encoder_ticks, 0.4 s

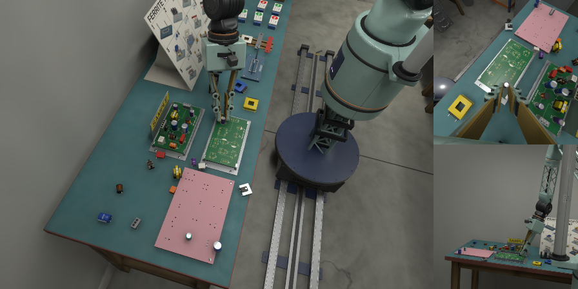R joints -32 45 123 66 24 31, 514 445 47, -17 33 -93, 89 46 0, 15. Torso joints 158. Base. Camera 418 1045 772, 9 -54 -84, -96 -28 7
1689,2561,3444,2795,2322,2402,15,158,0,0,2048

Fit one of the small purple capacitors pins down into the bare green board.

1689,2562,3444,2797,2322,2400,30,158,0,0,2048
